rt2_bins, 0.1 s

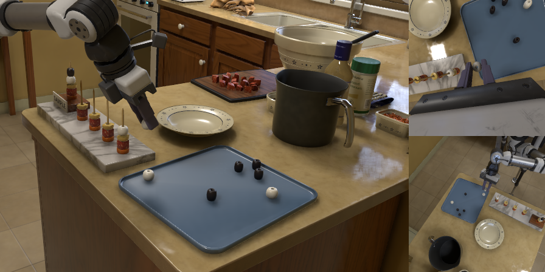R 649 -78 127, 47 -6 -88, -13 -99 0, 21. Camera 142 -720 466, 66 63 -41, 71 -70 7

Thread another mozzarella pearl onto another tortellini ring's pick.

0 128 145 133 128 128 128 210
